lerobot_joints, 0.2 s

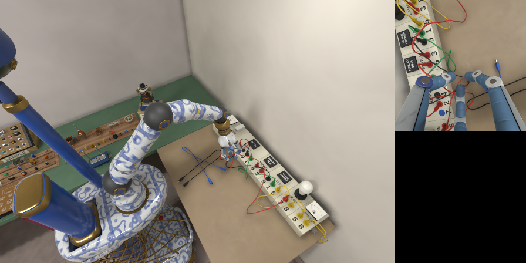R joints 3 40 10 91 -35 55 -107, 580 -58 172, 4 -38 -93, -69 66 -30, 21, tips 0 -19 146, 16 9 147, -16 10 147. Torso joints 587. Base. Camera 235 -506 1052, 24 60 -76, 88 -47 -10
{"j1.pos": 2.6, "j2.pos": 39.5, "j3.pos": 9.6, "j4.pos": 90.8, "j5.pos": -35.3, "j6.pos": 55.3, "j7.pos": -107.2, "grip.pos": 15, "thumb_x.pos": 0.0, "thumb_y.pos": -18.5, "thumb_z.pos": 146.2, "index_x.pos": 16.1, "index_y.pos": 9.1, "index_z.pos": 146.6, "middle_x.pos": -16.0, "middle_y.pos": 9.7, "middle_z.pos": 147.0, "t1.pos": 586.8, "forward.pos": 0.0, "left.pos": 0.0, "turn_left.pos": 0.0}

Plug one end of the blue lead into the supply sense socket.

{"j1.pos": -0.1, "j2.pos": 40.4, "j3.pos": 11.2, "j4.pos": 91.5, "j5.pos": -38.4, "j6.pos": 60.9, "j7.pos": -114.4, "grip.pos": 15, "thumb_x.pos": 0.0, "thumb_y.pos": -18.6, "thumb_z.pos": 146.1, "index_x.pos": 16.2, "index_y.pos": 9.1, "index_z.pos": 146.5, "middle_x.pos": -15.9, "middle_y.pos": 9.7, "middle_z.pos": 147.0, "t1.pos": 586.8, "forward.pos": 0.0, "left.pos": 0.0, "turn_left.pos": 0.0}
